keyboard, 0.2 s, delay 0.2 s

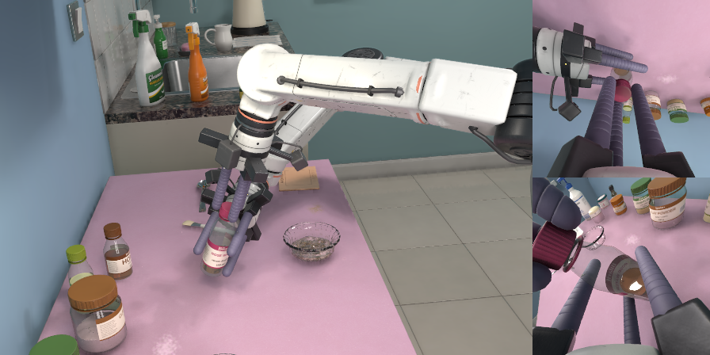R -112 534 876, -33 35 -88, -92 -34 21, 61. L -87 446 889, -32 94 11, 28 21 -94, 29. Camera 615, -2 40 91, 100 6 0

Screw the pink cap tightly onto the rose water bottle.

R> x8 L> x10
